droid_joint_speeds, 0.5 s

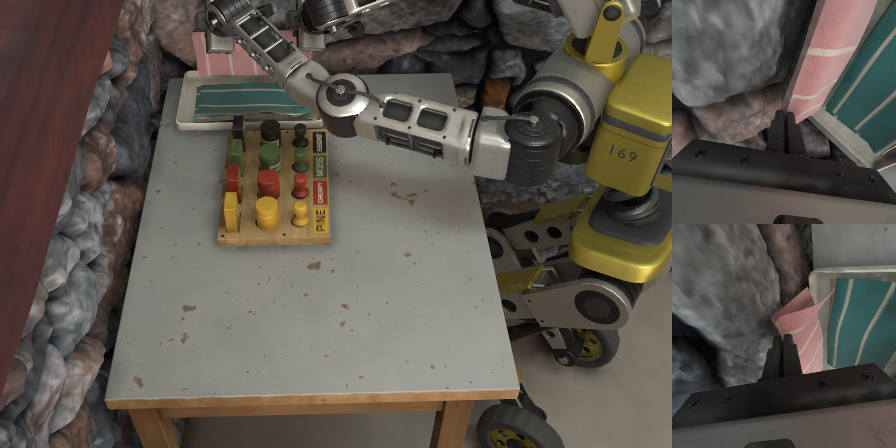R joints 108 -21 -115 42 -104 86 20, 611 44 146, 62 -42 -66, -39 57 -72, 2. L joints 88 16 -66 34 82 -54 -124, 757 146 146, 66 -38 -65, -39 56 -73, 2. Torso joints 231. Base. Camera -185 1099 1004, 38 -56 -74, -83 -55 0

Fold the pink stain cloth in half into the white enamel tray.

[-0.09, -0.01, 0.01, 0.00, 0.01, -0.05, 0.07, 1.00, -0.07, 0.05, -0.03, 0.06, -0.05, -0.01, 0.01, 0.96, 0.000, 0.000, 0.000, 0.000]
